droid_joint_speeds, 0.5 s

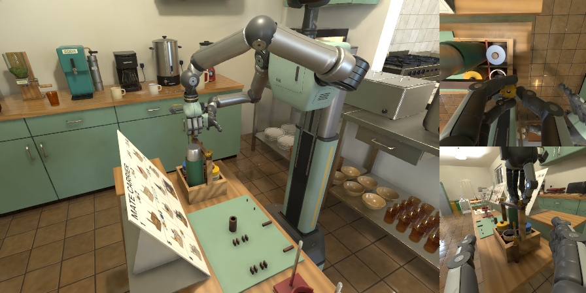R joints -21 36 13 111 -53 28 115, 449 -199 188, 50 87 -3, 87 -50 -1, 126, tips 0 -75 145, 23 74 147, 0 74 147, -23 74 147. L joints 116 -13 -125 73 -56 36 -96, 546 -98 232, 0 0 -100, -9 -100 0, 22, tips 0 14 143, 23 -1 141, 0 -26 148, -23 1 141. Torso joints 773. Base. Camera 851 810 682, -38 -79 -48, -90 43 0

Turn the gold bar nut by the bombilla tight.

[0.00, 0.00, 0.00, 0.00, 0.00, 0.00, 0.00, 0.00, 0.000, 0.000, 0.000, 0.000, 0.000, 0.000, 0.000, 0.000, 0.000, 0.000, 0.000, 0.000, 0.00, 0.00, 0.00, 0.00, 0.00, 0.00, 0.00, 0.80, 0.000, 0.047, 0.023, 0.000, -0.005, 0.001, 0.000, -0.067, 0.022, 0.000, -0.004, 0.000, 0.000, 0.000, 0.000, 0.000]
